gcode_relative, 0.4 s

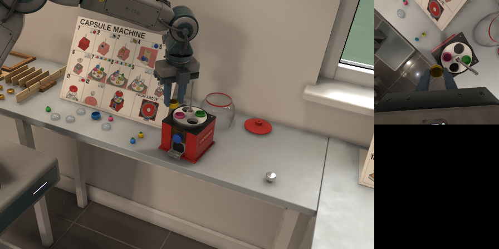R 431 410 192, -7 5 -100, 63 78 0, 31. Base. Camera 780 -419 718, -29 78 -56, 92 39 7

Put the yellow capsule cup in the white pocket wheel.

G91 G1 X38.7 Y28.6 Z-19.9 A-0.2 B0.1 C-11.0 S24.6
